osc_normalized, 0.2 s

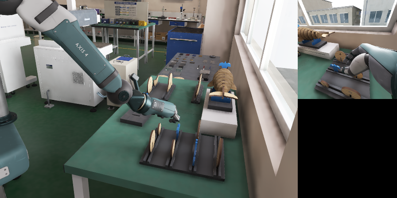R 164 653 152, -39 57 -72, 82 58 2, 17, tips 15 31 125, 21 62 125, 4 63 125. Base. Camera 703 130 541, -71 58 -40, 62 79 3

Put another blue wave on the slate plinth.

[0.000, 0.000, 0.000, 0.000, 0.000, 0.000, 0.63, 0.000, 0.000, 0.000, 0.000, 0.000, 0.000, 0.000, 0.000, 0.000, 0.298, 0.000, 0.001]
